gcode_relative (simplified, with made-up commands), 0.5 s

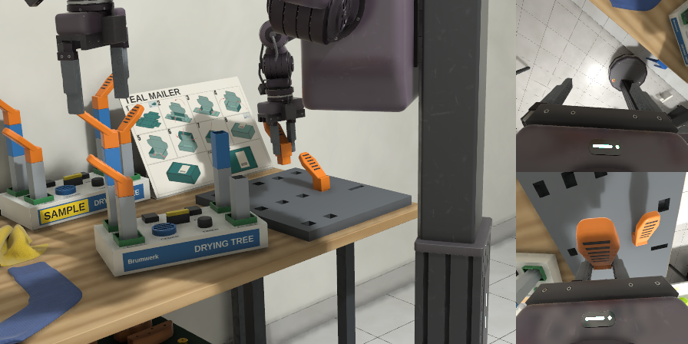R 366 -473 151, -5 3 -100, -61 -79 1, 34. L 335 386 433, 0 0 -100, 0 -100 0, 110. Base. Camera -279 1340 616, 36 -90 -26, -93 -36 -4

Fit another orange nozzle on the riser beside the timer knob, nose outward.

T1 G91 G1 X31.8 Y58.3 Z24.6 A-0.9 B-0.2 C-19.9 S0.1
T2 G91 G1 X-0.4 Y0.3 Z0.0
